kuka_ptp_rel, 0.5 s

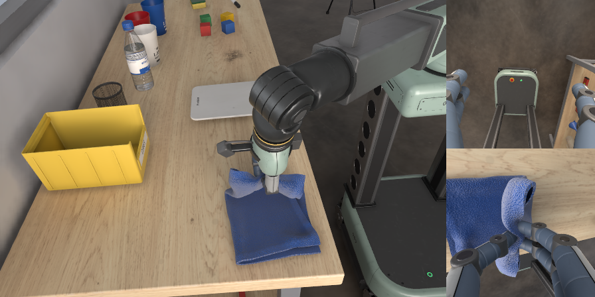R joints 50 98 197 -19 -109 120, 350 -652 1017, -37 -4 -93, -92 -7 37, 0, tips 0 -13 145, 12 4 147, -12 4 147. L joints -20 108 178 0 -108 110, 586 -24 1100, 0 0 -100, 0 -100 0, 126, tips 0 75 145, 12 -74 147, -12 -74 147. Torso joints 653. Camera 790 -702 1486, -74 -4 -67, 3 100 -9

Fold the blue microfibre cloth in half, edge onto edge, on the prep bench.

R: PTP_REL {A1 -4.52, A2 -5.48, A3 33.6, A4 -1.38, A5 2.84, A6 5.22}
